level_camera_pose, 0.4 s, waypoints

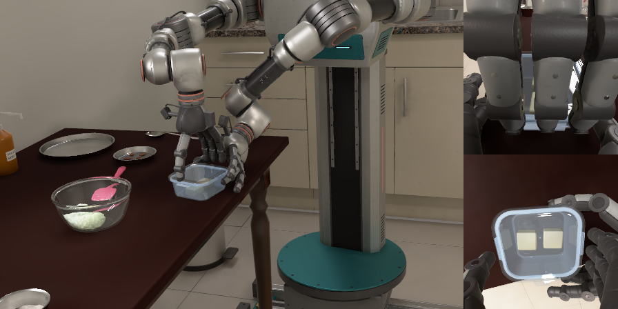R -117 511 1450, 1 100 1, 55 -1 84, 115, tips 0 -68 145, 23 66 147, 0 65 147, -23 66 147. L -98 554 1473, -52 36 -77, -82 5 58, 92, tips 0 59 145, 23 -78 145, 0 -51 146, -23 -79 144. Base. Camera 1330, -2 32 95, 100 7 0
R471628612501600501555499584115t500500500i500500500m500500500r500500500 L476638618448536423418505558092t500500500i500500500m500500500r500500500 B500500500

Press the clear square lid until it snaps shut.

R471628612500600500555500583092t500512500i500488500m500488500r500490500 L476638618448536423418505558077t500486501m500519499r500501500
